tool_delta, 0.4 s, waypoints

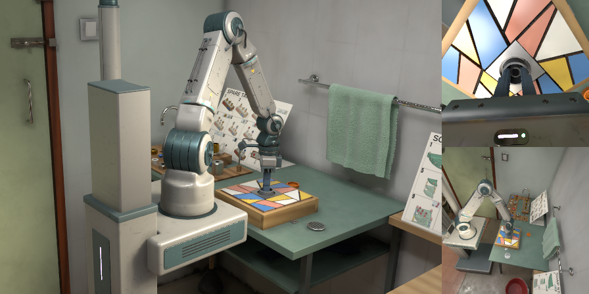R 173 644 1640, 1 100 -1, 2 1 100, 18. Base. Camera 717, 1 29 96, 100 -3 0

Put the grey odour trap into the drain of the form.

R500500525500500499503 B500500500
